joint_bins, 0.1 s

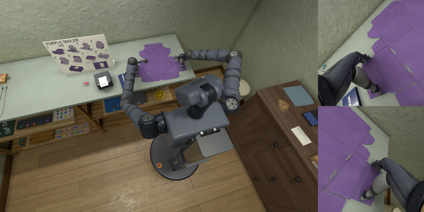R joints 103 34 -123 86 67 -48 72, 657 -198 817, -4 0 -100, 100 -9 -4, 96, tips 15 -12 123, 21 106 124, 4 106 126, -13 107 122, -28 104 102. L joints 52 21 -31 75 29 -80 18, 692 201 817, -4 0 -100, -100 9 4, 96, tips 15 12 123, 21 -106 124, 5 -108 125, -13 -107 122, -28 -104 102. Torso joints 590. Base. Camera -164 254 1810, 42 -14 -90, -27 -96 2

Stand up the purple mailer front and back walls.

130 135 128 142 121 125 135 255 128 128 128 128 128 128 128 128 128 128 128 128 128 128 128 119 134 130 147 127 121 135 255 128 128 128 128 128 128 128 128 128 128 128 128 128 128 128 128 128 128 128
